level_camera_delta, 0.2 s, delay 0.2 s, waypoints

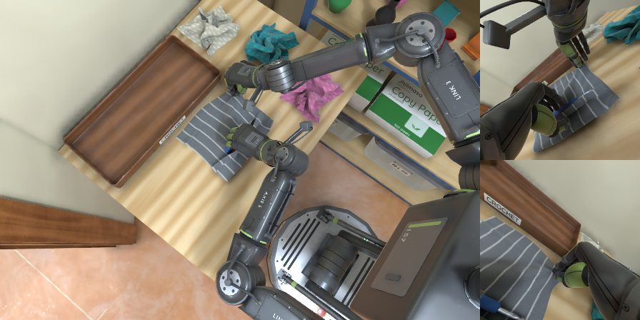R -6 894 442, -9 100 0, -80 -7 59, 0, tips 15 42 125, 22 49 125, 5 48 126, -13 47 122, -28 49 109. L 23 893 287, -15 98 12, 76 19 -63, 24, tips 15 -27 124, 21 -66 125, 4 -66 125, -13 -67 121, -28 -69 109. Base. Camera 933, 1 97 25, 100 -1 0

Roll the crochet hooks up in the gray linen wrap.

R499501500499500499500t501517494i499492497m499496498r500500500l501500500 L500504500501500502500t500500500i500500500m500501500r500500500l500500500 B500499500
